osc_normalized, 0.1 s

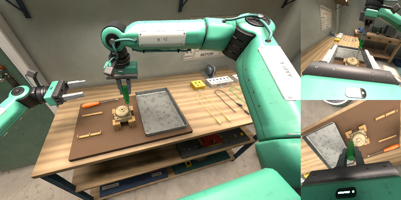R 548 -25 263, 1 0 -100, 22 98 0, 21. L 619 152 259, 0 -100 2, -100 0 0, 75. Base. Camera 137 -20 582, 71 -19 -68, -26 -97 0

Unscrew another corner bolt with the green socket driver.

[0.001, -0.003, 0.000, 0.001, 0.004, 0.347, 1.00, 0.000, 0.000, 0.000, 0.000, 0.000, 0.000, -0.37, 0.000, 0.000, 0.000]
